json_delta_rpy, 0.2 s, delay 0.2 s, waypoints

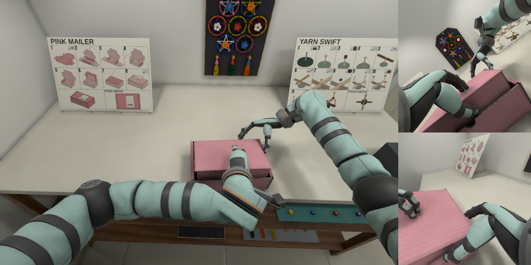R 578 -174 848, -59 43 -68, 71 68 -18, 81, tips 13 -9 102, 17 82 106, 3 90 105. L 474 -115 878, 39 -19 -90, -92 -3 -39, 42, tips 12 -12 105, 18 -64 105, 3 -69 105. Base. Head 0 35. Camera 177 -1 1318, 70 0 -72, 0 -100 0

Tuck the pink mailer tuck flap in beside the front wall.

{"right": {"position": {"x": -0.5, "y": 0.0, "z": -1.8}, "rotation": {"roll": 0.2, "pitch": -0.2, "yaw": 0.2}, "grip": 0.84, "thumb": {"thumb_x": -4.7, "thumb_y": 3.8, "thumb_z": 0.3}, "index": {"index_x": -0.7, "index_y": -7.9, "index_z": 1.8}, "middle": {"middle_x": 0.1, "middle_y": 0.2, "middle_z": -0.4}}, "left": {"position": {"x": 0.8, "y": -0.4, "z": -1.0}, "rotation": {"roll": -0.2, "pitch": 0.4, "yaw": 0.1}, "grip": 0.32, "thumb": {"thumb_x": 1.0, "thumb_y": -6.7, "thumb_z": -1.0}, "index": {"index_x": -0.3, "index_y": 3.0, "index_z": 0.0}, "middle": {"middle_x": 0.0, "middle_y": 4.5, "middle_z": -0.5}}}
